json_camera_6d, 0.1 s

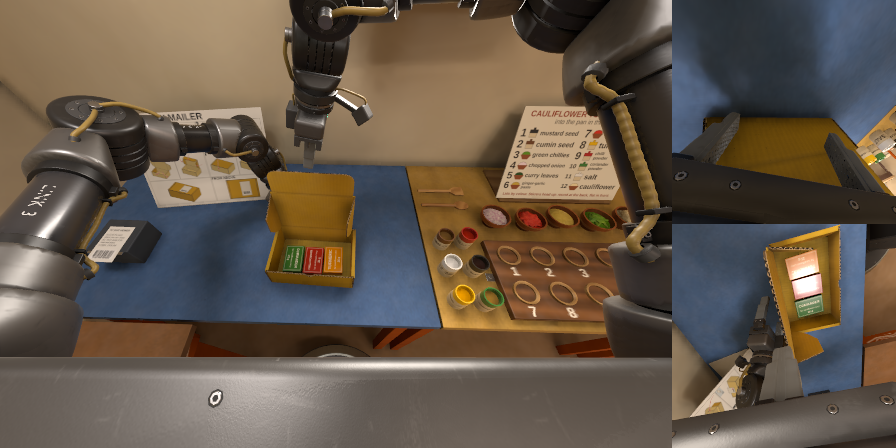R -57 -132 474, -17 56 81, -7 81 -58, 0. L -98 -16 696, 44 72 54, 90 -30 -32, 100. Base. Head 0 54. Camera 625, 0 -58 -81
{"right": {"position": [-0.057, -0.132, 0.474], "rotation": [0.982, 0.161, 0.100, -0.075, 0.813, -0.577], "gripper": 0.000}, "left": {"position": [-0.098, -0.016, 0.696], "rotation": [0.069, -0.624, 0.779, 0.896, -0.304, -0.322], "gripper": 0.100}, "base": [0.000, 0.000, 0.000], "head": [0.001, 0.951]}

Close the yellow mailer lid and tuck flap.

{"right": {"position": [-0.058, -0.125, 0.485], "rotation": [0.981, 0.169, 0.094, -0.083, 0.808, -0.584], "gripper": 0.000}, "left": {"position": [-0.098, -0.016, 0.696], "rotation": [0.069, -0.623, 0.779, 0.897, -0.304, -0.322], "gripper": 0.100}, "base": [0.000, 0.000, 0.000], "head": [0.002, 0.951]}
